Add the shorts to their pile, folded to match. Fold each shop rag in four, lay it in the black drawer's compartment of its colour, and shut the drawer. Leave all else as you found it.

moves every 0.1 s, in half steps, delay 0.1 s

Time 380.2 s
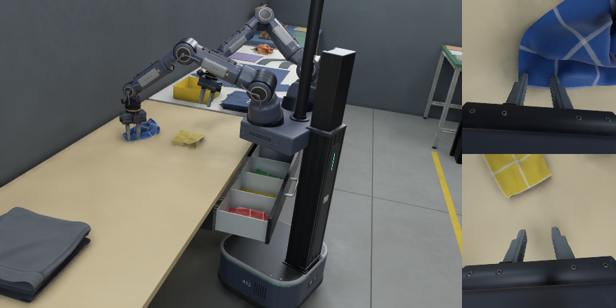C525 R483672759482597487420493559039e548572804 L406704714500600500584500554035e465596699

L504506501
hold
hold
L504504501500500500496
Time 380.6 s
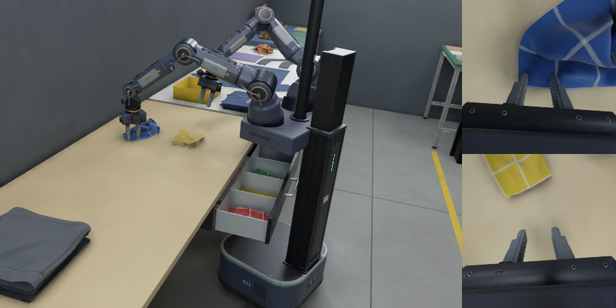C525 R483672759482597487420492559039e547572804 L406704714500600500584500554035e465596699

hold
hold
hold
L503504500500500500496
hold
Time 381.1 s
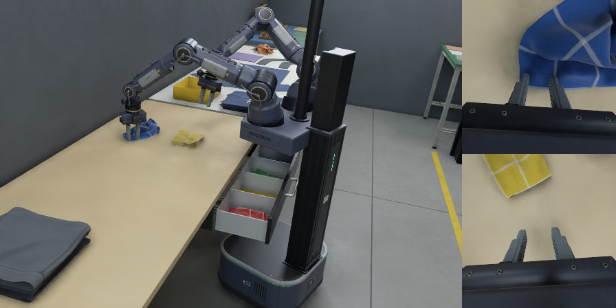C525 R483672759482597487420493559039e547572804 L406704714500600500584500554028e465596699

L503504500500500500495
hold
L503504500500500500497
hold
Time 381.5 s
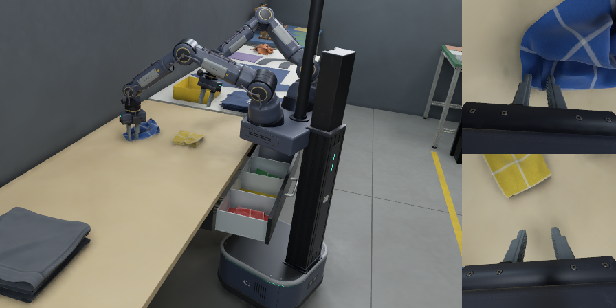C525 R483672759482597487420492559039e548572804 L406704714500600500584500554023e465596699

L506504499500500500495
hold
L503504500500500500496
hold
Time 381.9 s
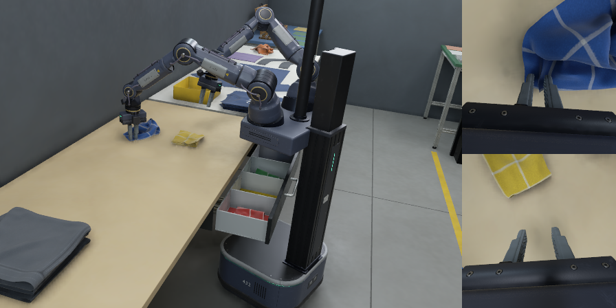C525 R483672759482597487420493559039e548572804 L406704714500600500584500554015e465596699

L503504500500500500497
hold
L506504499500500500497
hold
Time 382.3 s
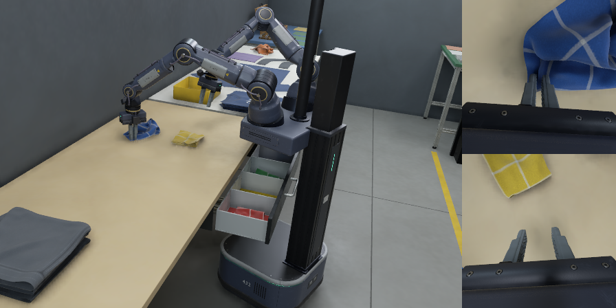C525 R483672759482597487420492559039e548572804 L406704714500600500584500554008e465596699

hold
hold
hold
hold
hold
L503506500
hold
L504504498
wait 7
L503506500
hold
hold
L504504498
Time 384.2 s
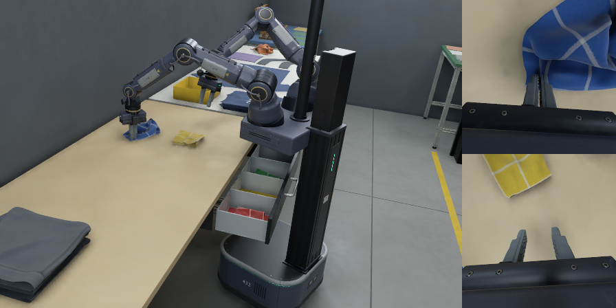C525 R483672759482597487420492559039e548572804 L406704714500600500584500554003e465596699

hold
hold
hold
hold
hold
hold
L503506500
hold
hold
L504504498
hold
hold
hold
hold
hold
hold
L503506500
hold
hold
L504504498
hold
hold
hold
hold
hold
hold
hold
hold
L503506500
hold
L504504498
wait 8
R503498502499504502500 L506492502500502500500
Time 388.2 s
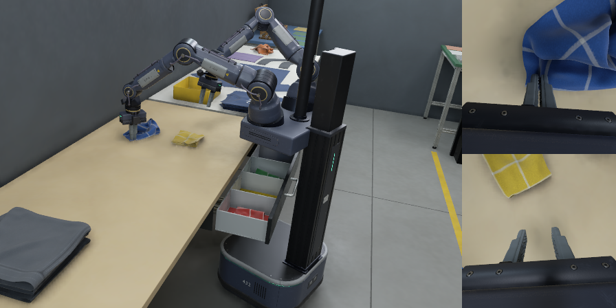C525 R483672759482597487420492559039e548572804 L406704714500600500584500554003e465596699

R508498503498508503500 L508480506500504500500
R511498506498510503500 L509462512500506500500
R512496504495512503500 L510450513500506500500
R513496506493514505500 L512444514500506500500
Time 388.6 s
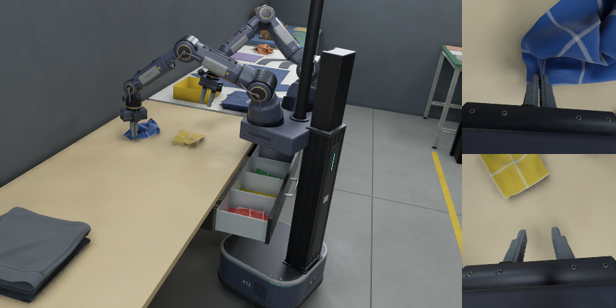C525 R484672760479597487423492563039e549570804 L407700716500600500586500552003e466593699

R512496507493514505500 L512444514500506500500
R515498507495514506500 L512442514500508500500
R513498506495516506500 L510440516500508500500
R513496506495516506500 L513442516500508500500
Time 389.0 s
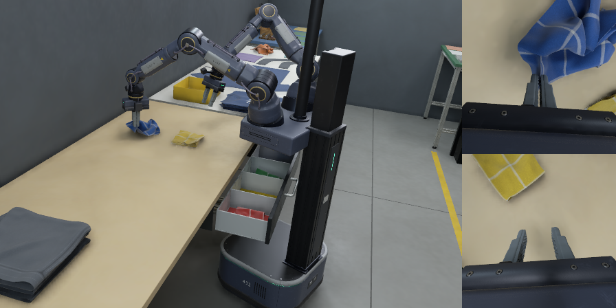C525 R486672761474595485430492571039e552568805 L409688719500600500588500547003e470585699

R512496507493514505500 L514444518500508500500
R512496507492514507500 L515446520498508499500
R514498508493514505500 L517446521498508499500
R513498506495514506500 L520448523500510500500
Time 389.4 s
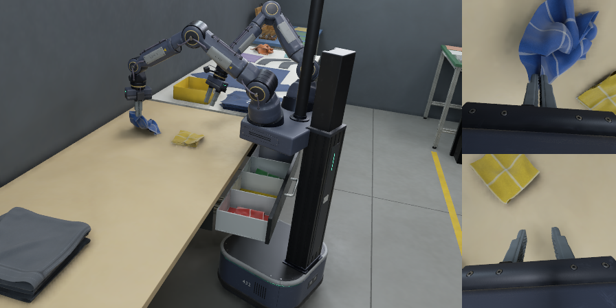C525 R488671762468593484440493580039e556563804 L411676723500600500591500542003e475576700

R513498506495514506500 L521450525500510500500
R513496506493514505500 L523454529500510500500
R514496508493516505500 L523454529500510500500
R512498507495516506500 L525454530500512500500
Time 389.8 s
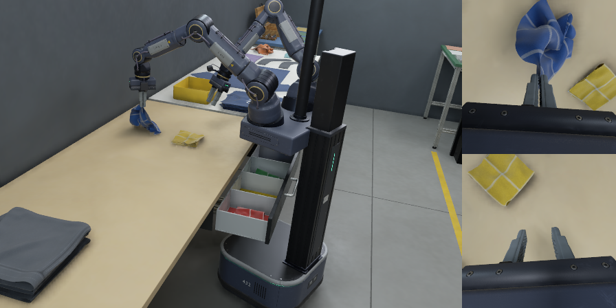C525 R491671764463591483449495586039e559560801 L415666729500600500594500535003e479570700

R512498504495514506500 L525454530500512500500
R512498504495514506500 L525454533500512500500
R511498506495514506500 L525454533500512500500
R510500503495514506500 L526454531500512500500
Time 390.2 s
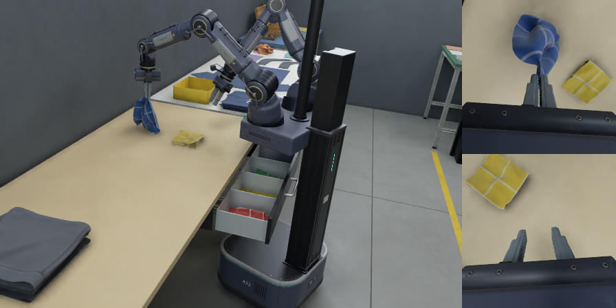C525 R492671765458589484457496590039e560557797 L420658734500600500596500528003e482567701

R509502502497514508500 L525454530500512500500
R508502499498514509500 L525456530500512500500
R507500498498514509500 L525454530500510500500
R506502499498514509500 L526456531500510500500
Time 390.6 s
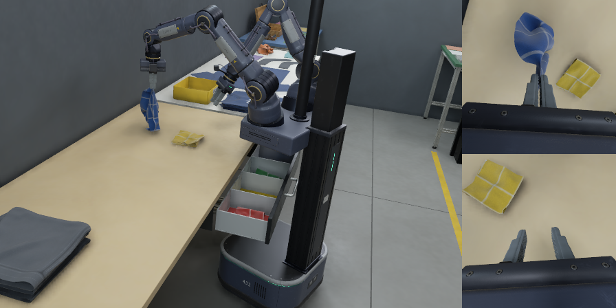C525 R494671765451586486466496594039e560552784 L424649740500600500598500520003e486563702

R504500501498514509503e495496407 L525454533500512500500
R506500499498514509500 L525456533500512500500
R507500498498516509500 L526456531500512500500
R506502499500516510500 L530460534500512500500
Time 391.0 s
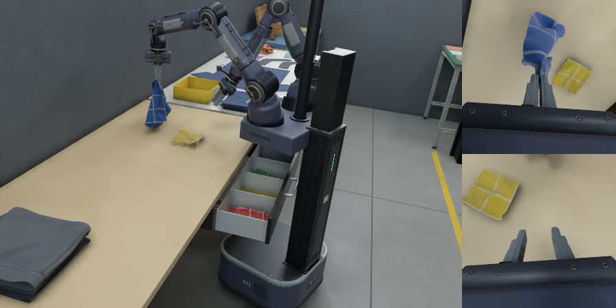C525 R494671765445583490476496597039e559551766 L429640747500600500599500512003e490560703

R504502501500514510500 L531462532500512500500
R504502498500514510500 L534466534500512500500
R506502499498514509500 L537470534500512500500
R506502499498514509500 L540474537500512500500
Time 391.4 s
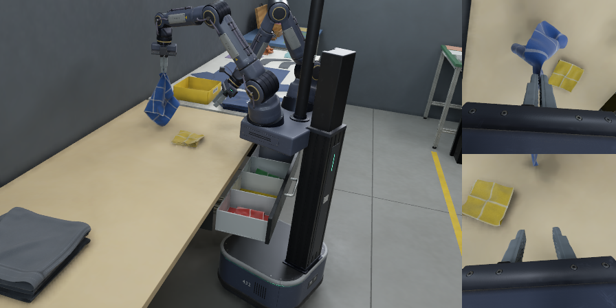C525 R495672764438579496488495599042e558554749 L436633754500600500600500502003e494557704

R506502499498514509500 L543476536500514500500
R506502499500514510500 L543480536500514500500
R506502499500514510500 L544480538500514500500
R506500499498514509500 L546482536500514500500
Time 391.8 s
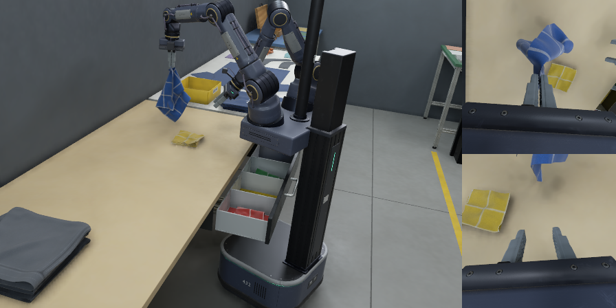C525 R496673764433575502499496600042e558558739 L444628762500600500600500493003e497555706

R506500499498514509500 L547482537500514500500
R507502498498514509500 L544482538500514500500
R506502499498516509500 L543480536500512500500
R506502499498516509500 L544480538500514500500
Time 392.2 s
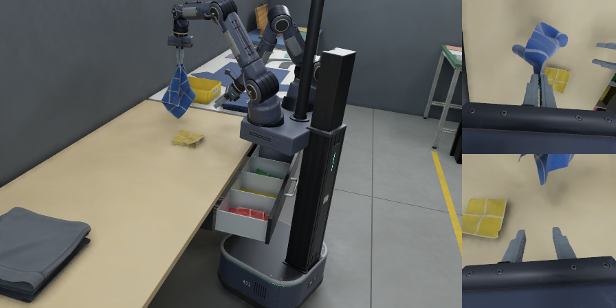C525 R496673764430570509509497600042e559562730 L453625770500600500599500483003e500554708

R506500499500514510503 L546482536500514500500
R506500499498512509500 L542484533500512500500
R506500499498512509500 L538484530502510501500
R506502499499508507500 L529488525500508500500
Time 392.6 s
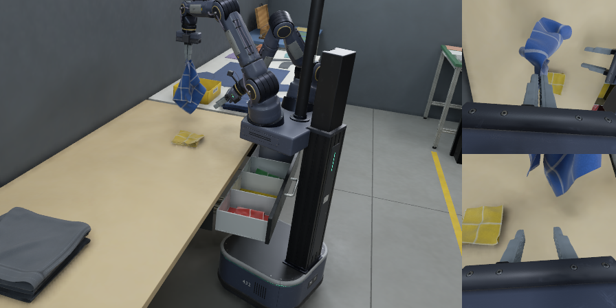C525 R497673764426566514519500598045e561566723 L461622777500600500597500475003e502553711

R506502499499506504500 L524490519500508500500
L514496511
hold
hold
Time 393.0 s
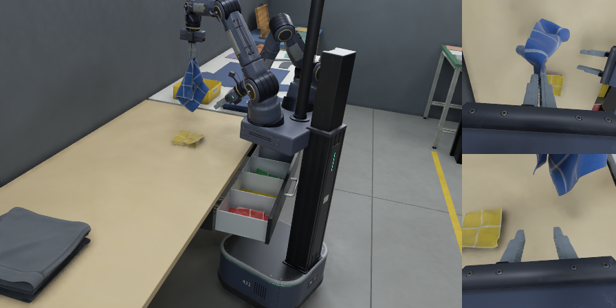C525 R497674764426565516522500598045e561568721 L464621779500600500596500471003e503553712

L503498500
hold
hold
hold
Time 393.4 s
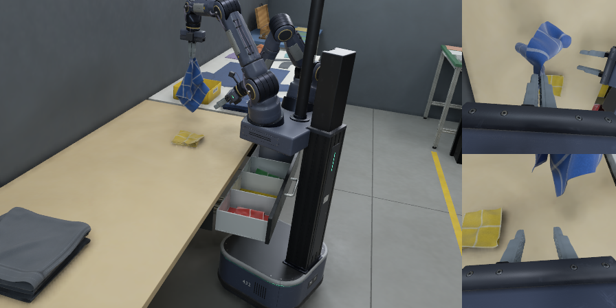C525 R497674764426565516522500598045e561568721 L464621779500600500596500471003e503553712

hold
hold
hold
hold
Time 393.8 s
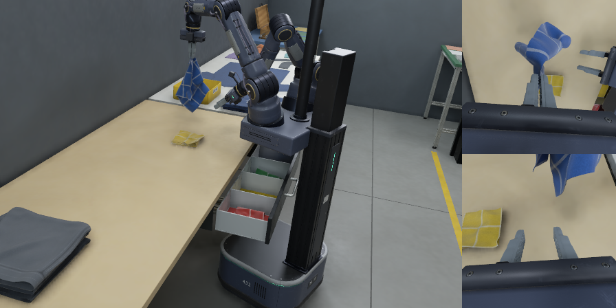C525 R497674764426565516522500598045e561568721 L464621779500600500596500471003e503553712

hold
hold
hold
hold
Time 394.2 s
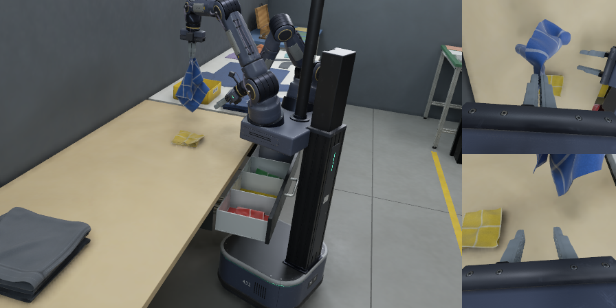C525 R497674764426565516522500598045e561568721 L464621779500600500596500471003e503553712

hold
hold
hold
hold
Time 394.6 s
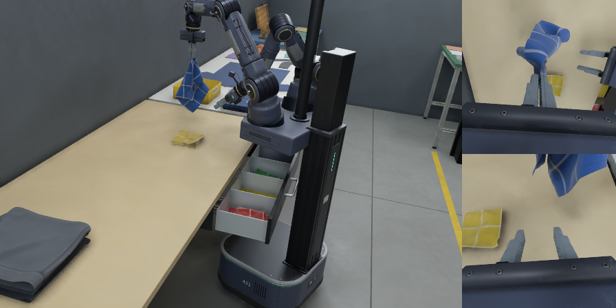C525 R497674764426565516522500598045e561568721 L464621779500600500596500471003e503553712

hold
hold
hold
hold
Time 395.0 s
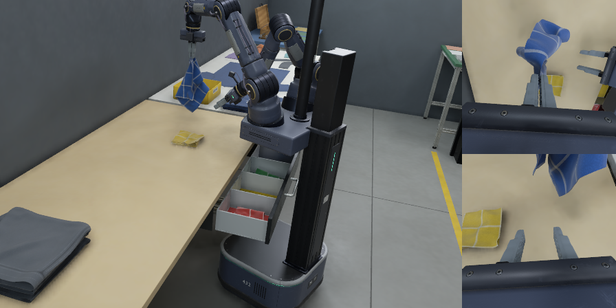C525 R497674764426565516522500598045e561568721 L464621779500600500596500471003e503553712

hold
hold
hold
hold
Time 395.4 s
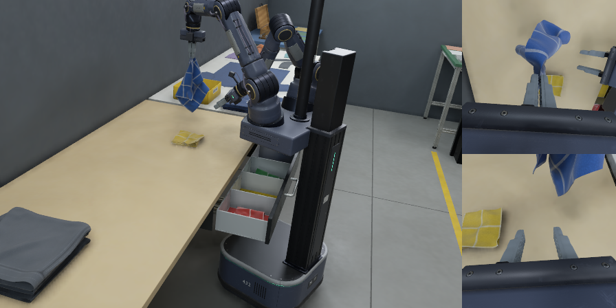C525 R497674764426565516522500598045e561568721 L464621779500600500596500471003e503553712

hold
hold
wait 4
R496496499500504503500
R489492501502506504497
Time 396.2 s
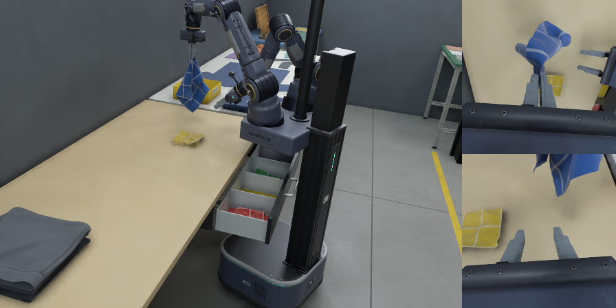C525 R497674764426565516522500598045e561568721 L464621779500600500596500471003e503553712

R483490502502508504500
R480488502502510504500
R475486503503512505500 L503498500
R475486503503510505500
